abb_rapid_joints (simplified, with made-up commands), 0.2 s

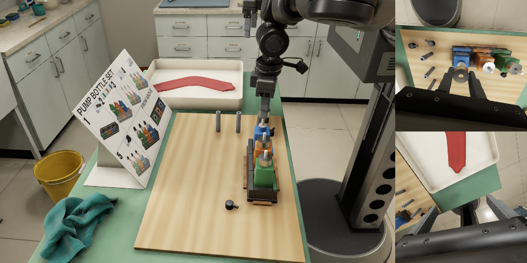R joints 138 26 -126 128 -55 26 -156, 421 -201 273, 0 0 -100, -31 -95 0, 110. L joints 118 37 -117 129 -69 12 164, 425 249 187, 0 0 -100, 27 96 0, 33. Torso joints 744. Camera 577 1007 668, 4 -81 -59, -100 -3 -4
T_ROB_R: MoveAbsJ [137.8,25.8,-126.4,127.6,-54.9,26.4,-155.6], v10, fine, tool0;
T_ROB_R: g_MoveTo 110.0;
T_ROB_L: MoveAbsJ [117.9,36.7,-116.6,129.1,-69.1,11.5,163.8], v10, fine, tool0;
T_ROB_L: g_MoveTo 32.9;
Set_torso [744.1];

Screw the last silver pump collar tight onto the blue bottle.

T_ROB_R: MoveAbsJ [137.8,25.8,-126.4,127.5,-54.9,26.5,-155.7], v10, fine, tool0;
T_ROB_L: MoveAbsJ [117.9,36.8,-116.6,129.0,-69.1,11.6,163.6], v10, fine, tool0;
T_ROB_L: g_MoveTo 30.0;
